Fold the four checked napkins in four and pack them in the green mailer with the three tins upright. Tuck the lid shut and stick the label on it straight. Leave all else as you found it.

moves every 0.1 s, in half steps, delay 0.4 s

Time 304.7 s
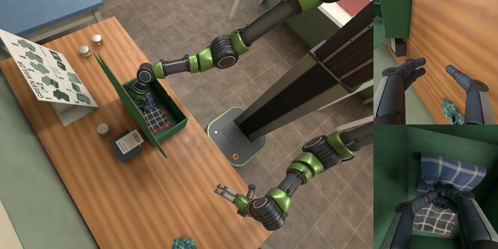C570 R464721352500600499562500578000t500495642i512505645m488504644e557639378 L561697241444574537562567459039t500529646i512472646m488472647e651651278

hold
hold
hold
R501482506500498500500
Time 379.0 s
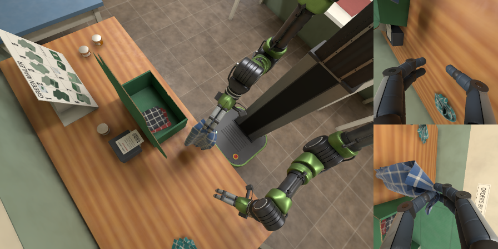C570 R537649302451543424478410463000t500492647i512504648m488505648e611657386 L561699237439574529567567468039t500529646i512473647m488472647e652651279

R431484559501468515500
R428490563504468518500
R423494567505468520500
R419494572505468520500
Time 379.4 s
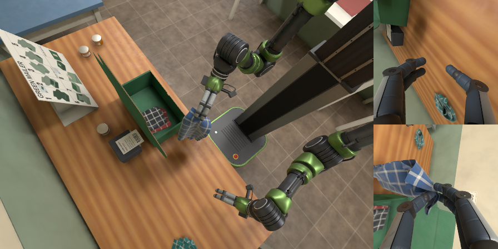C570 R526639310466538414492407463000t500492647i512504648m488505648e602656382 L561699237439574529567567468039t500529646i512473647m488472647e652651279

R416496575504470518500
R414496576504470518500
R417496577504470518500
R420496573505470520500
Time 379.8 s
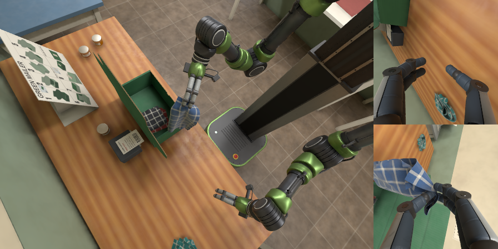C570 R514638320479536409508408462000t500492647i512504648m488505647e591654382 L561699237439574528567567468039t500529646i512473647m488472647e652651279

R424496569507472519500
R432496561507472519500
R440498555506472517500m500493498
R447502547511474510500m500494498
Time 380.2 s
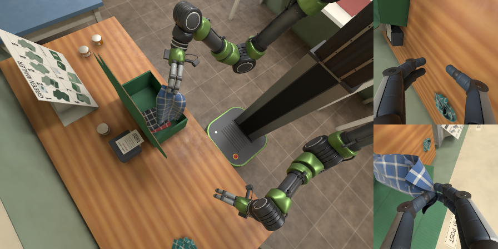C570 R499637333492537407524410463000t500492647i512504648m488505647e577650384 L561699237439574528567567468039t500529646i512473647m488472647e652651279

R452506543518478505500m500493498
R455516537525480501500t500509496m500493497
R457524536527480501500t500508496
R460534532527478501500
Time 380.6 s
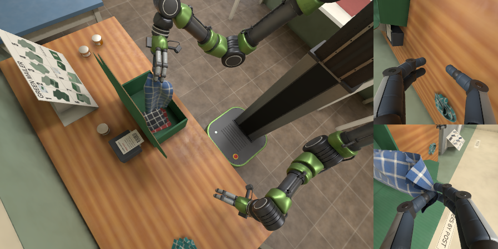C570 R488637343504539408539415465000t500492647i512504648m488505648e565645387 L561699237439574528567567468039t500529646i512473647m488472647e652651279

R462540531526478499500t500508497
R465546528526480499500t500509496i500494497
R466546527526482499500t500510496i500493497m500492497
R471546523524482500500t500511495
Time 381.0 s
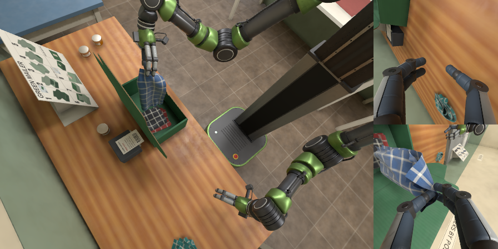C570 R480641350515551415545420460000t500492647i512504648m488505648e555638388 L561699237439574528567567468039t500529646i512473647m488472647e652651279

R476542520522484500500t500512495i500492496m500491496
R481534516518488500500t500513495i500491496
R484526514513490500500t500510496i500493497m500493497
R492516511t500508497i500495498m500494498
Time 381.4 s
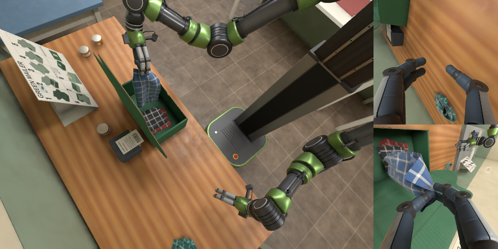C570 R474649355525562426549426454000t500492647i512504647m488504648e548633387 L561699237439574528567567468039t500529646i512473647m488472647e652651279

hold
hold
Rm500494497
hold
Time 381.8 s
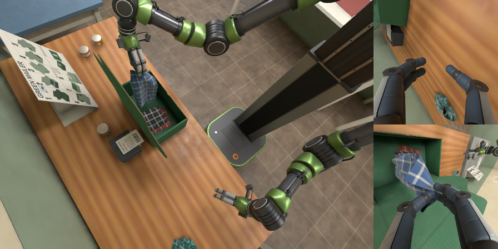C570 R470655358531569434552430451000t500492647i512504648m488505648e545630386 L561699237439574528567567468039t500529646i512473647m488472647e652651279

hold
hold
hold
R504496498
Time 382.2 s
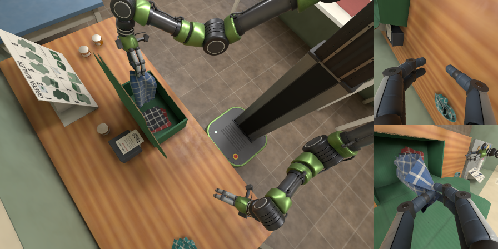C570 R470656358531569435553431451000t500492647i512504648m488505648e545630386 L561699237439574528567567468039t500529646i512473647m488472647e652651279

hold
hold
hold
hold
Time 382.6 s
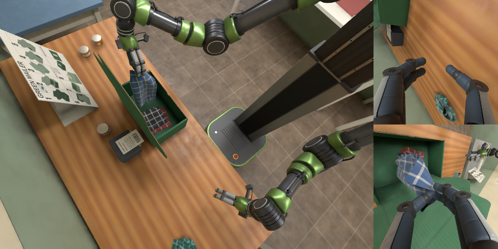C570 R470656358531569435553431451000t500492647i512504648m488505648e545630386 L561699237439574528567567468039t500529646i512473647m488472647e652651279

R505510497504500500500
R508522494506500499500
R513532490508500498500
R515532484509502500500
R519528480
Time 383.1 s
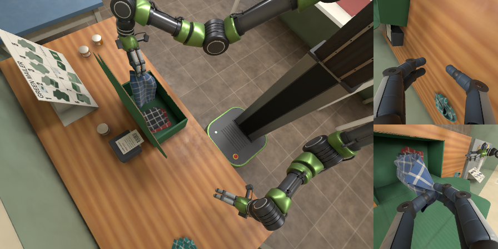C570 R470655358531569435553431451000t500492647i512504648m488505648e545630386 L561699237439574528567567468039t500529646i512473647m488472647e652651279

R523522474506500499500
R527518467504500500500
R530514461504500500500
R534514460504500500500
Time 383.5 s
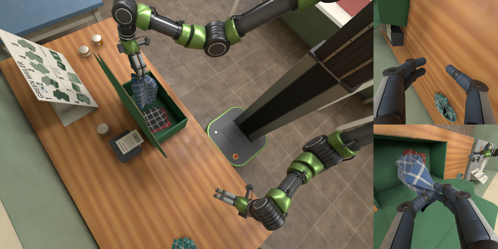C570 R471661356531572438552433448000t500492647i512504648m488505648e547632384 L561699237439574528567567468039t500529646i512473647m488472647e652651279

R534514460506500499500
R534516460508500498500
R532518460508502498500
R530522461508502498500
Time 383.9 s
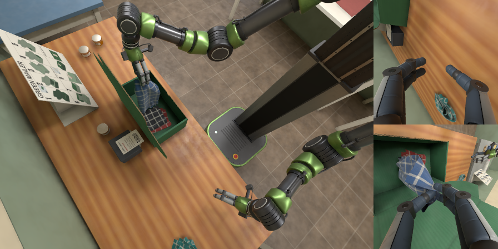C570 R475664351531574440552434446000t500492647i512504648m488505648e551635381 L561699237439574528567567468039t500529646i512473647m488472647e652651279

R530526461509500500500
R529528462509500500500
R529534462511500499500
R528538465511500499500
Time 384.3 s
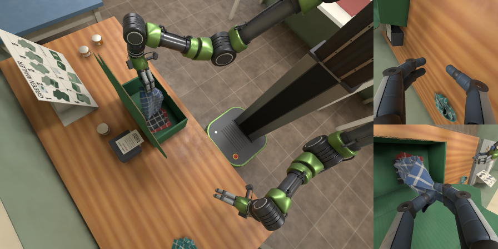C570 R480667345531576443551436443000t500492647i512504648m488505648e555638378 L561699237439574528567567468039t500529646i512473647m488472647e652651279

R527540463511500499500
R529540464510500502500
R530542461510500502500
R530546461512502503500
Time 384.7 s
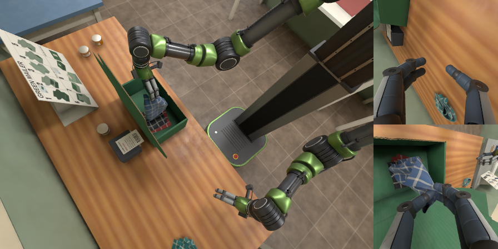C570 R485673338532579447551439439000t500492647i512504648m488505648e559640374 L561699237439574528567567468039t500529646i512473647m488472647e652651279

R529548459512502503500
R529548459512500503500
R529544462510500502500
R525538468508500503500
